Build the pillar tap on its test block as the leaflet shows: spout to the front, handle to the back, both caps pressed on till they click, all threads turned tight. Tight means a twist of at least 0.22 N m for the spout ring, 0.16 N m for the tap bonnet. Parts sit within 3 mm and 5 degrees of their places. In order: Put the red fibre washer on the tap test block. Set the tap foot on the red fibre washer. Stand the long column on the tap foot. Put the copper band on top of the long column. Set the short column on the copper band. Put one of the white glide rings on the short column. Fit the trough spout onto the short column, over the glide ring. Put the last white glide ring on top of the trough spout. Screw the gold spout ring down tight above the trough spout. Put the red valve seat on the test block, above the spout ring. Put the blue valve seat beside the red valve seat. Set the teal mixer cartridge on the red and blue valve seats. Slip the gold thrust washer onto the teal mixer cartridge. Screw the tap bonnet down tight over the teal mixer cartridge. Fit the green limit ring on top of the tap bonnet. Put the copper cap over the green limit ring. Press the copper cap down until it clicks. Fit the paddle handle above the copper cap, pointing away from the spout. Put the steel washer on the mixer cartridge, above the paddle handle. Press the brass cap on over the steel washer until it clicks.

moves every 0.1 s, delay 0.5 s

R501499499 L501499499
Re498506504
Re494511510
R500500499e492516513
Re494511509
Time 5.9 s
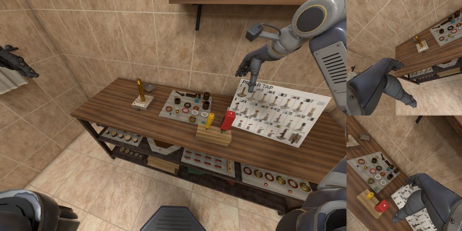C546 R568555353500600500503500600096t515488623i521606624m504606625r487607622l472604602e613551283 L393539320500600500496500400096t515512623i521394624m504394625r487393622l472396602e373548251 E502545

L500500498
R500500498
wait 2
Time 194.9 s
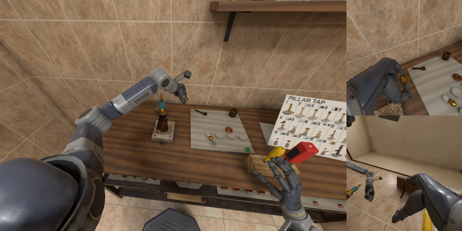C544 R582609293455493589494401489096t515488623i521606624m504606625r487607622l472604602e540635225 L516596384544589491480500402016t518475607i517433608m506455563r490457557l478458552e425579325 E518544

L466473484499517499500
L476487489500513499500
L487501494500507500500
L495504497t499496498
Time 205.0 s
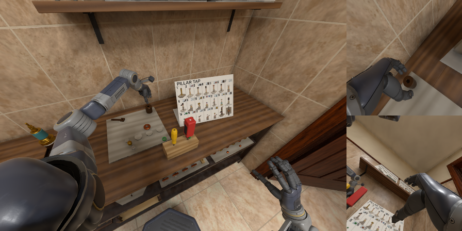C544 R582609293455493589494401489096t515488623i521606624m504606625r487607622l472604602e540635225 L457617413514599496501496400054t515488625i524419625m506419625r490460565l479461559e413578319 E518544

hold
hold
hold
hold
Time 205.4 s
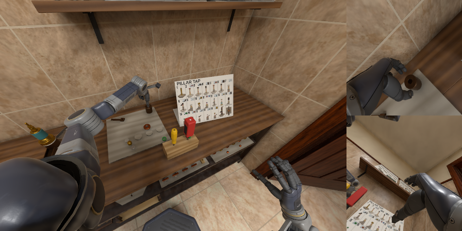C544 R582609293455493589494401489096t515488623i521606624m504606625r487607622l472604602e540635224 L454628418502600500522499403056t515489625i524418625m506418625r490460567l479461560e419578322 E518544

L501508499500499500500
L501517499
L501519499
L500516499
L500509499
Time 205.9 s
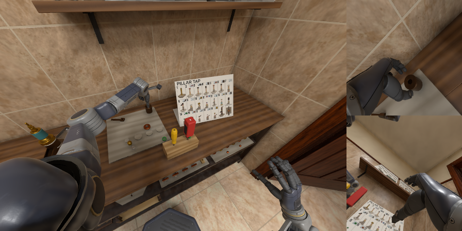C544 R582609293455493589494401489096t515488623i521606624m504606625r487607622l472604602e540635225 L453629418500600500524500403056t515489625i524418625m506418625r490460567l479461560e420579323 E518544

hold
hold
hold
hold
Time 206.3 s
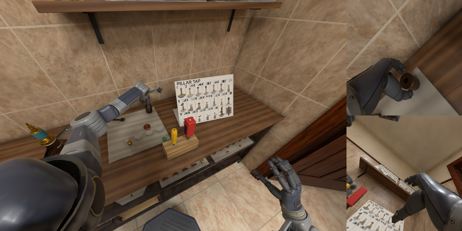C544 R582609293455493589494401489096t515488623i521606624m504606625r487607622l472604602e540635225 L453636418500600500525500403056t515489624i524418625m506418625r490460567l479461560e421582323 E518544

Lt500496500i500504500m500504500
Lt500495500i500505500m500505500
Lt500495500i500505500m500505500
Lt500496500i500505500m500505500
Lt500496500i500505500m500505500
Lt500501500i500501500m500502500
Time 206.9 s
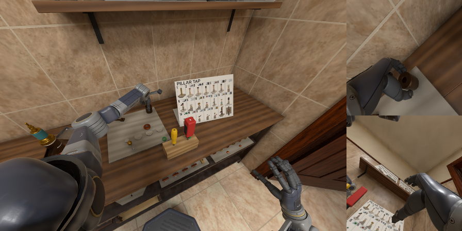C544 R582609293455493589494401489096t515488623i521606624m504606625r487607622l472604602e540635225 L453638418500600500525500403056t515489625i524418625m506418625r490460567l479461560e422583323 E518544

Lt500493499i500504499m500503499r500500499l500500499
L501500498t501484497i499507499m500507498r500500497l500500497
Lt502477495i499511498m500510497l501500497
Lt502479496r500500497
Lt502478496i499513498m500512497r500500497l501499497
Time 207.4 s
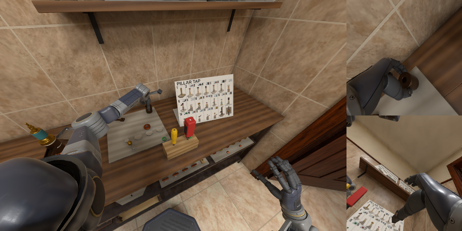C544 R582609293455493589494401489096t515488623i521606624m504606625r487607622l472604602e540635224 L453638418500600500525500403044t515484625i524424626m506424626r490460567l479461560e422583323 E518544

Lr500500497e504507499
Lt502479495r500500497l500500498e508516498
L501499499t502478495r500500497l500500498e511521496
Le513521496
Lr500499497l500499498e514519497
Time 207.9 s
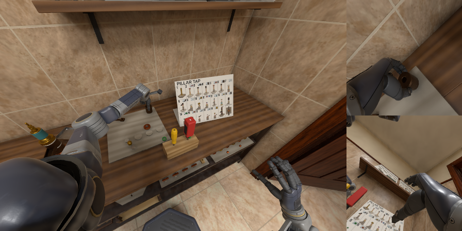C544 R582609293455493589494401489096t515488623i521606624m504606625r487607622l472604602e540635225 L453638418500600500525500403041t515481624i524425625m506425625r490460564l479461557e422583323 E518544

Le516518497
L500499499e517517497
Lm500511497r500499499l500499499e518515497
Le518513498
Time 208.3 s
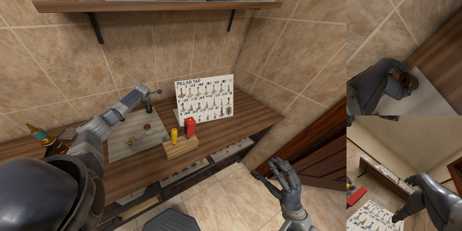C544 R582609293455493589494401489096t515488623i521606624m504606625r487607622l472604602e540635225 L454638418500600500525500403041t515482624i524426626m506425625r490460560l479460554e424589321 E518544

Le519512498
Lr499499499e520511498
Le521509498
Le521507499
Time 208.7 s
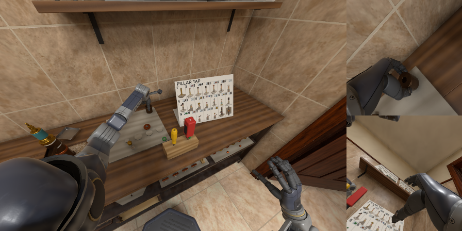C544 R582609293455493589494401489096t515488623i521606624m504606625r487607622l472604602e540635225 L454638418501600500525500403041t515482624i524426626m506426625r490459557l479459552e431597320 E518544

Le521506499
Le521505499
Le521503500
L500499499e521501500
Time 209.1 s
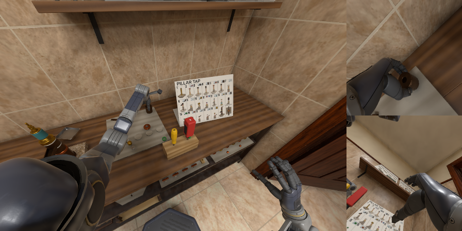C544 R582609293455493589494401489096t515488623i521606624m504606625r487607622l472604602e540635225 L453638418501600500525500403041t515482624i525426626m506426625r490458556l478458551e439603318 E518544

Le522500500
Le522499500
Le521497501
Le521496501
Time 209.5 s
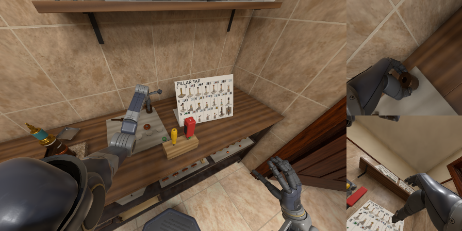C544 R582609293455493589494401489096t515488623i521606624m504606625r487607622l472604602e540635225 L453638418501600500525500403041t515482624i525426626m506426625r490458556l478458551e448606317 E518544

Le521495501
Le521493501
Le520491502
Le519490502
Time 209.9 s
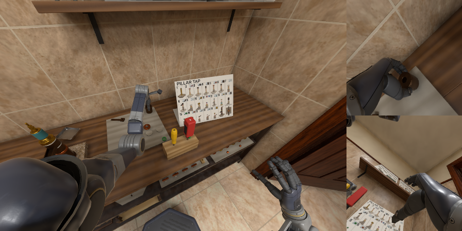C544 R582609293455493589494401489096t515488623i521606624m504606625r487607622l472604602e540635225 L453638418501600500525500403041t515482624i525426626m506426625r490458556l478458551e457607317 E518544

Le519489502
L499499499e519487503
Le518485503
L500495498e514486503
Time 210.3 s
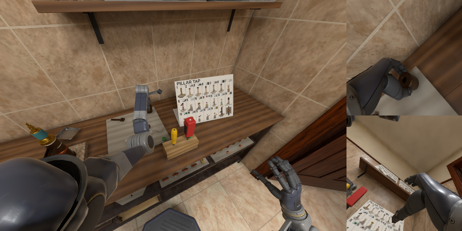C544 R582609293455493589494401489096t515488623i521606624m504606625r487607622l472604602e540635225 L453638418501600500525500403041t515482624i525426626m506426625r490458556l478458551e467605317 E518544

L500486497e509489503
L499474495500498500500
L497465487500495500500
L497461481501494500500
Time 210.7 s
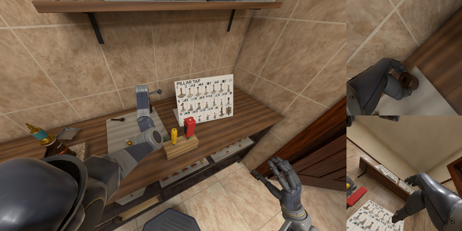C544 R582609293455493589494401489096t515488623i521606624m504606625r487607622l472604602e540635225 L453638418501600500525500403041t515482624i525426626m506426625r490458556l478458551e475600318 E518544

L498462477500493500500
L497463476500492500500
L496463476500492500500
L496464476499492501500e512490499
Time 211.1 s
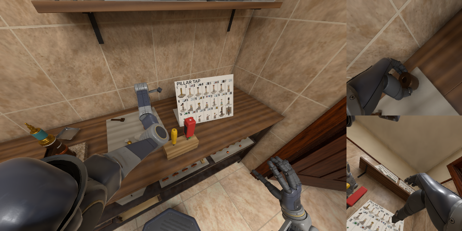C544 R582609293455493589494401489096t515488623i521606624m504606625r487607622l472604602e540635224 L453633417501600500526499403041t516482624i525426626m506426625r490458556l478458551e480595318 E518544

L497464476499492500500e512488499
L497463475500492500500e510488500
L496462475500492500500
L496463476499492500500
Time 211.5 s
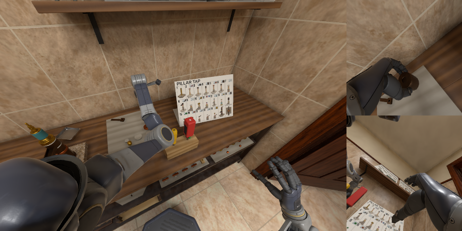C544 R582609293455493589494401489096t515488623i521606624m504606625r487607622l472604602e540635225 L452617408501600501536500407041t516482624i525426626m506426625r490458556l478458551e486594316 E518544

L496464476499492500500
L496464476500492500500
L496463476500492500500
L497463476499492500500
